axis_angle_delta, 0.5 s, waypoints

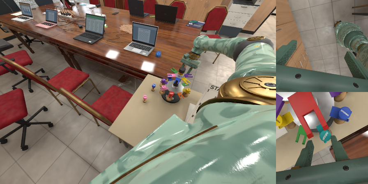R 343 -624 935, -4 33 -94, 99 12 0, 40. L 170 502 1313, 0 0 -100, 0 -100 0, 110. Base. Head -37 53. Camera 108 -44 1422, 49 -36 -80, -60 -80 0

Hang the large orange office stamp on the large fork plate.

right position: -9.7 -1.6 0.9; rotation: 0.82 0.49 0.29 0.1
left position: 0.0 0.0 0.0
base: 0.0 0.0 0.0
